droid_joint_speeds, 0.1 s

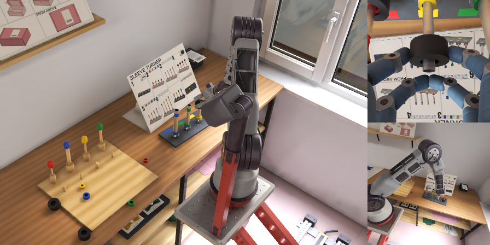R joints 53 47 115 -68 -32 -64, 714 -408 145, 67 -6 -74, 9 100 0, 39, tips 18 -27 146, 18 28 146, -18 5 140, -18 -5 140. Torso joints 475. Base. Camera -217 962 1425, 45 -61 -65, -77 -64 6

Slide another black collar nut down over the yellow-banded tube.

[0.00, 0.35, -0.11, 0.33, -0.10, -0.39, 0.81, 0.000, 0.000, 0.000, 0.000, 0.000, 0.000, 0.000, 0.000, 0.000, 0.000, 0.000, 0.000, 0.000, 0.000, 0.000, 0.00]
